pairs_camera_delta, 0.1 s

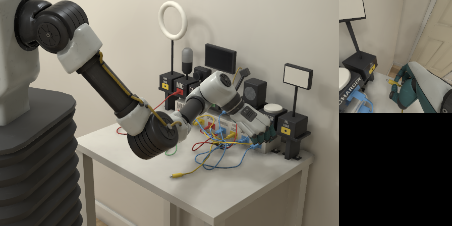R 278 80 1581, 32 69 65, 70 29 -65, 1, tips 19 34 106, 19 55 108, 7 45 63, -10 43 55, -22 42 51. Base. Camera 809, 1 -91 -41

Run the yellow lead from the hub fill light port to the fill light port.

position x=+24 y=+1 z=+1 rotation rx=+0.2 ry=-0.6 rz=-0.7 grip=-1 thumb thumb_x=+0 thumb_y=+4 thumb_z=-3 index index_x=+1 index_y=-8 index_z=-4 middle middle_x=+0 middle_y=+0 middle_z=+1 ring ring_x=+0 ring_y=-1 ring_z=+0 little little_x=+0 little_y=+0 little_z=+0 | base forward=+0 left=+0 turn_left=+0.0
